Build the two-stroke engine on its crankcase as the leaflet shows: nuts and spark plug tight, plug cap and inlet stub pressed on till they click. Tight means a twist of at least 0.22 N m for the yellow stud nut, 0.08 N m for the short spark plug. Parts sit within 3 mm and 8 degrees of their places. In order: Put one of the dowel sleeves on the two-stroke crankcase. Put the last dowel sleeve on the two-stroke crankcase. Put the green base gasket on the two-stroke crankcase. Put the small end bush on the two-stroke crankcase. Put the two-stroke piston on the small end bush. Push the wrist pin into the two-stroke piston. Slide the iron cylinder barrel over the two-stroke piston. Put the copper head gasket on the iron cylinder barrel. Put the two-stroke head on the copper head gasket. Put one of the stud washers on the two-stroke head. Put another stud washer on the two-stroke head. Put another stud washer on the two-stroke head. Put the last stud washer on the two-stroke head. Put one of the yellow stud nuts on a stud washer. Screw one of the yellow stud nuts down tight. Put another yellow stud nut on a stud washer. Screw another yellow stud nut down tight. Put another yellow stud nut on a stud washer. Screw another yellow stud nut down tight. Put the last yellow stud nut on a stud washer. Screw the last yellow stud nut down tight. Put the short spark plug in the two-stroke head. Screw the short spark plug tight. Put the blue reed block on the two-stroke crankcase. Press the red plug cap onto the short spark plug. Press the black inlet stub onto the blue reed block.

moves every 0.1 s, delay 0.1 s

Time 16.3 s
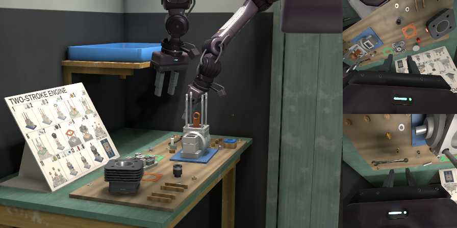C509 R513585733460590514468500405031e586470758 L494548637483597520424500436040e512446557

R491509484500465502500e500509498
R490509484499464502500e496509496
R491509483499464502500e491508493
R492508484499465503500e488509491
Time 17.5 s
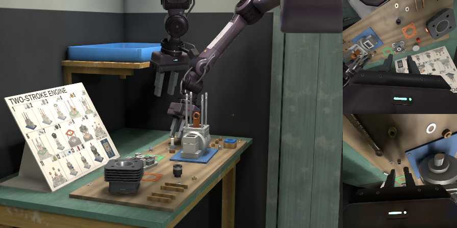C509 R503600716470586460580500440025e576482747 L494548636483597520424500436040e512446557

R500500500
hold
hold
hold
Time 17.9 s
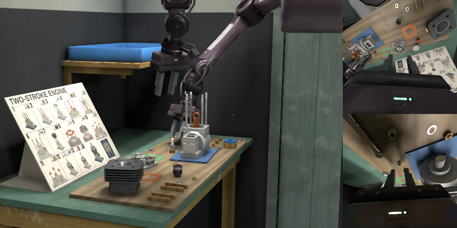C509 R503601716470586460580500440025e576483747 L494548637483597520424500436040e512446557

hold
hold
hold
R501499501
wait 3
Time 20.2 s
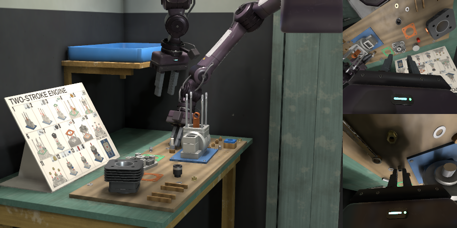C509 R502607715470586460580500440013e574488742 L494548636483597520424500436040e512446557

hold
R501499499500500500497
hold
R502499500
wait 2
R501499500
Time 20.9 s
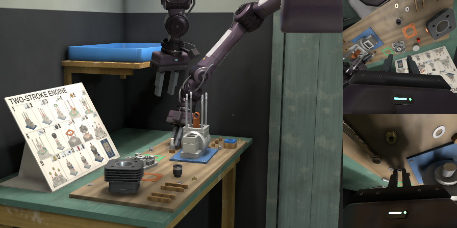C509 R502607715470587460580500440011e574488742 L494548636483597520424500436040e512446557

hold
R501497499
R501487499
R502475501501499500500
R509462502501494500500
R516452503500488500500
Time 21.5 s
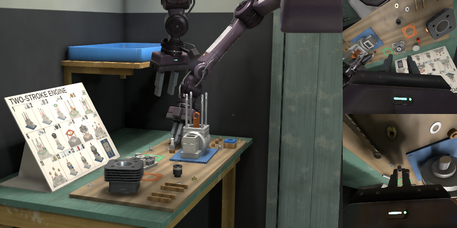C509 R502602716470587460580500440011e575484746 L494548637483597520424500436040e512446557

R520446504499484500500e513464521
R522443503499482500500e515466519
R520440499500481500500
R518439494500481499500
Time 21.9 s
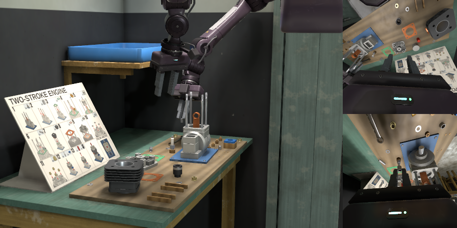C509 R510579717479587455591501459011e582467756 L494548637483597520424500436040e512446557

R514439488500481499500 L501499499
R512442484500481499500
R509446483499482499500
R508452484499484499500
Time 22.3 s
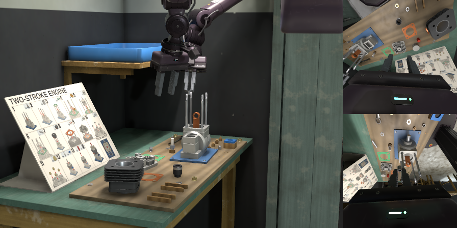C509 R516553713493587451599501487011e586450759 L494548637483597520424500436040e512446557

R507463487500487499500
R505474489500490499500
R502491490500490499500
R500506491500489500500
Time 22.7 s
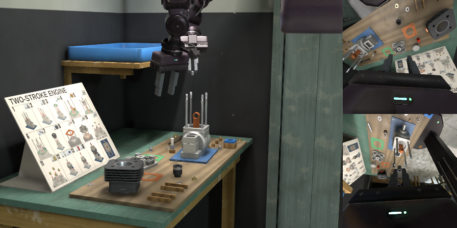C509 R518536707503587450600500507011e585441757 L494548637483597520424500436040e512446557

R499519492500491500500
R498526494500493500500
R499524497500495500500
R501518499
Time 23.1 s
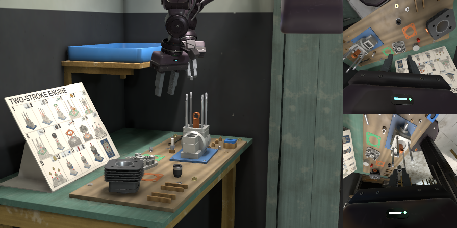C509 R518543704511587451598500521011e577443752 L494548637483597520424500436040e512446557

R502512499
R502508499
R501504500
R501502500
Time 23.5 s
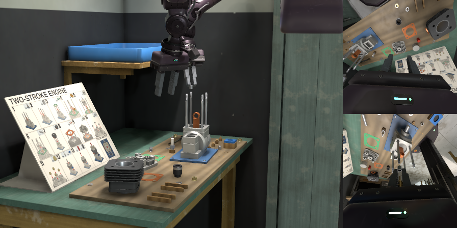C509 R517550704512587452597500523011e575447751 L494548637483597520424500436040e512446557

hold
hold
hold
hold
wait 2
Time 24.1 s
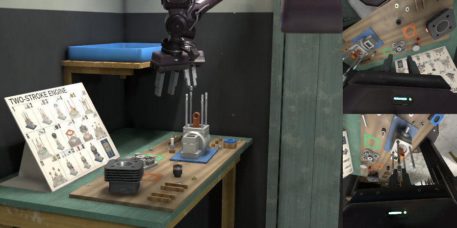C509 R517550704511587452597500522011e574447751 L494548637483597520424500436040e512446557

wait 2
R501502499
R501504499499500501500
R501505499
R501505500500500500500
hold
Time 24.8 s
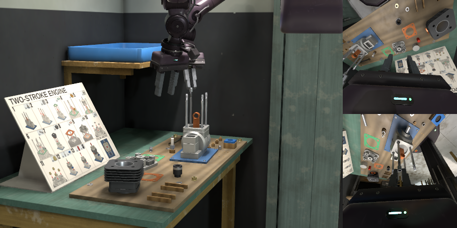C509 R517552704511586451597501522011e574448751 L494548637483597520424500436040e512446557

R501501499
hold
hold
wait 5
R502512499
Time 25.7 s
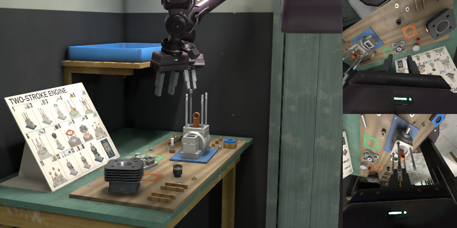C509 R517553704511587451597500522011e574448751 L494548637483597520424500436040e512446557

R502525499
R501532498
R501534499
R501534499
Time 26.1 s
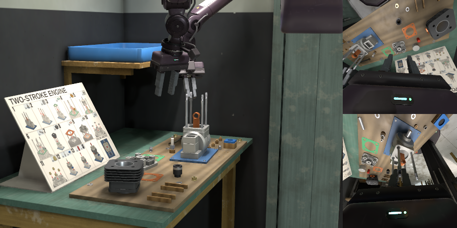C509 R517562704511586451597500523011e571454749 L494548637483597520424500436040e512446557

R501533499
R501530499
R501525500
R501518500
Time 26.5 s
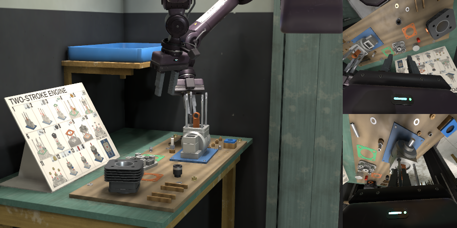C509 R517577703512586451597500523011e567463746 L494548637483597520424500436040e512446557

R501511500
hold
R501500500
hold
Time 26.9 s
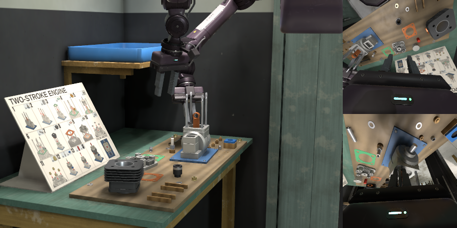C509 R517583703511586451597500523011e566467744 L494548637483597520424500436040e512446557

hold
R501499500500500500511
hold
hold
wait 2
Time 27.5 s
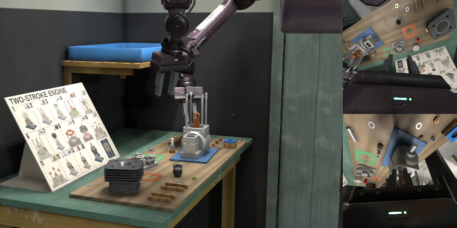C509 R517583703511586451597500523022e566467744 L494548636483597520424500436040e512446557

hold
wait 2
R500495510502505500500
R499491521504512501500
R500490524506521501500
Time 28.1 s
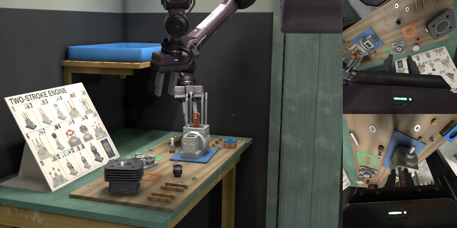C509 R517581707508588452599500517022e567467745 L494548636483597520424500436040e512446557

R503492522509529500500
R505493521510534499500
R505493519510534498500
R504494517509529497500
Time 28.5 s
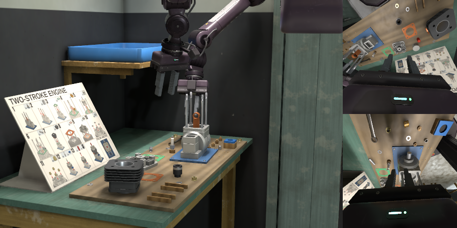C509 R518578717490593465596500471022e580464755 L494548637483597520424500436040e512446557

R503494513507523497500e507496504
R502497507504513498500e500495500
R501499502e498500499
Re499502499
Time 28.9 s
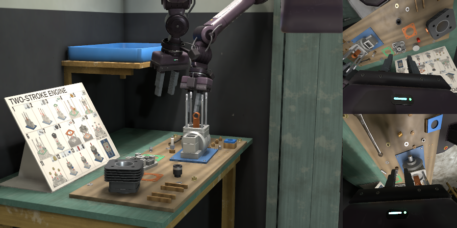C509 R518577722485596477584500446022e584462758 L494548637483597520424500436040e512446557

hold
hold
hold
R501499500 B500501500
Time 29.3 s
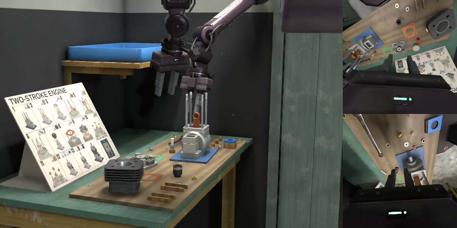C509 R519577722485596477584500446022e585462758 L494548637483597520424500436040e512446557

R502499502 B500503500
R503499504 B500505500
R503499505 B500506500
R504499506 B500508500
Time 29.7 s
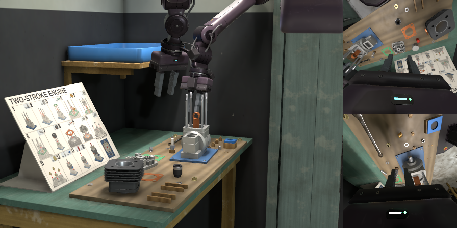C509 R519577722485596477584500446022e585462757 L493548635483597520424500436040e511446556

R504499508 B500510500
R505499510 B500511500
R505499511 B500512500
R506499512 B500513500
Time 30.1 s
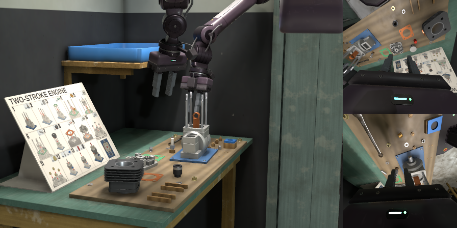C509 R519577722485596477584500446022e586462755 L492548632483597520424500436040e510446552

R506499512 B500514500
R506499513 B500515500
R506499514 B500516499
R506499514 B500516499
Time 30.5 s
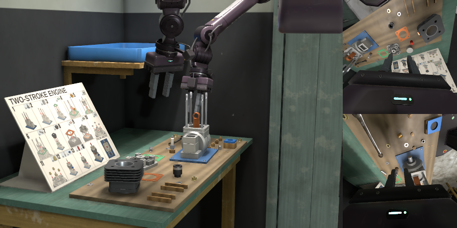C509 R519577722485596477584500446022e587461750 L490548625483597520424500436040e508446546

R506499514 B500515500
R506499514 B500515500
R506500514 B500515500
R507500514 B500515500
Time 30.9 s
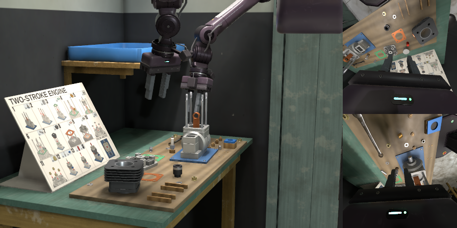C509 R519577722485596477584500446022e588461745 L487548619483597520423500436040e505446540

R506499512 B500514500
R505499510 B500512500
R505499510 B500511500
R505499510 B500510500
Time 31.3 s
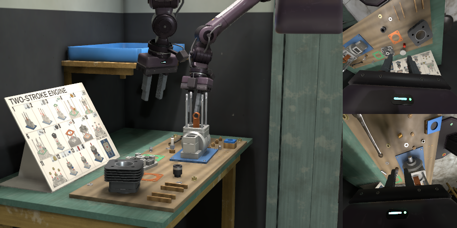C509 R519577722485596477584500446022e588460740 L485548613483597520423500436040e503446534

R504499508 B500508500
R503499505 B500506500
R503500504 B500505500
B500504500
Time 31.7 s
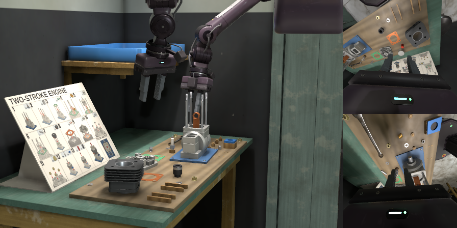C509 R519577722485596477584500446022e588460737 L484548610483597520423500436040e502446530

R502499500
hold
R501499500
hold
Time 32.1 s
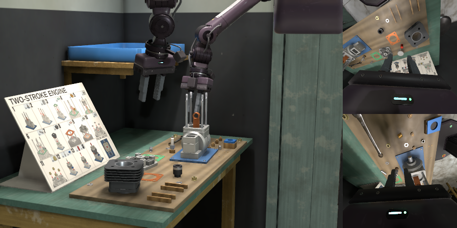C509 R519577722485596477584500446022e588460736 L484548609483597520423500436040e501446529

hold
hold
hold
R510505496498506502500e512509503
R521513494496513503503e528514505
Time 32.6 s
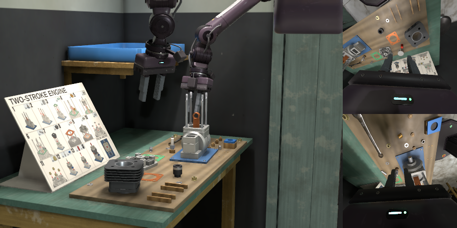C509 R519577722485596477584500446022e588460736 L484548609483597520423500436040e501446529

R531520493494519505500
R537524491493524507500
R538525491494525508500
R534522492495523508500
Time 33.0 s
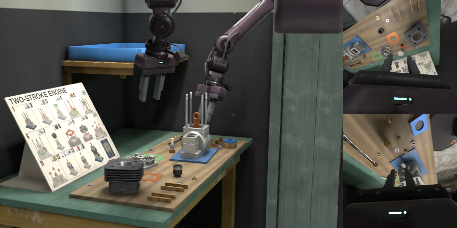C509 R531585719472593475566500425025e604466738 L484548609483597520423500436040e501446529

R527519493496518507500
R520516495497514506500
R511516497498508504500
R505516498499503502500
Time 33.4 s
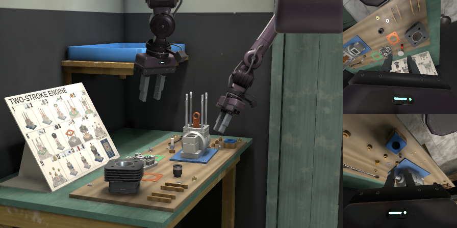C509 R543594717457588479544500410025e615469738 L484548609483597520423500436040e501446529

R501513497500501500500
R500508498
R500503498
R501501499
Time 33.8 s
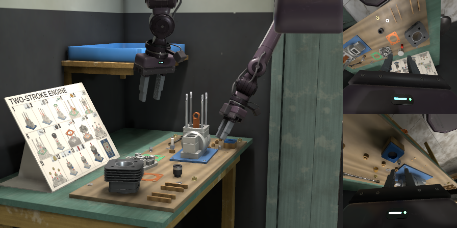C509 R544600716454587480539500408025e612473737 L484548609483597520423500436040e501446530

hold
R501500499
hold
hold
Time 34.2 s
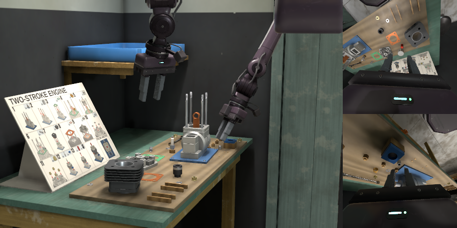C509 R544601716454587480539500408025e612473737 L484548609483597520423500436040e501446529

hold
hold
hold
R500499499
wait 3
R498507498
R496514497
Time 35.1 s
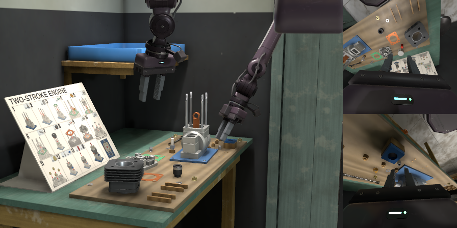C509 R544601716454587480539500408025e611473737 L484548609483597520423500436040e501446529

R496514497
R498510498
hold
hold
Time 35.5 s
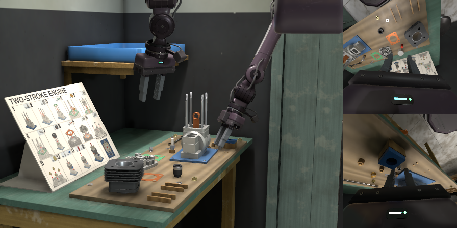C509 R543607716454587480539500408025e607478736 L484548609483597520423500436040e501446529

R501499499500501501496
hold
hold
hold
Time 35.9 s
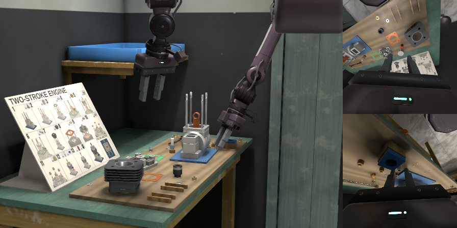C509 R543607715453586481538500408025e607478736 L484548609483597520423500436040e501446529

R500499499500500500496
hold
R501499499501500500496
hold
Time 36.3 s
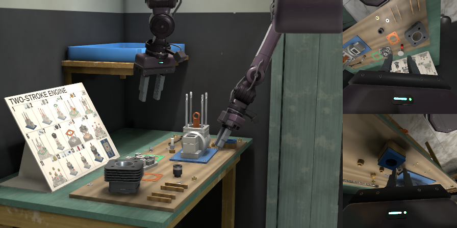C509 R542607716453586480538500408017e607478736 L484548609483597520423500436040e501446529

R501499499500499500497
hold
R500499500500500500497
hold
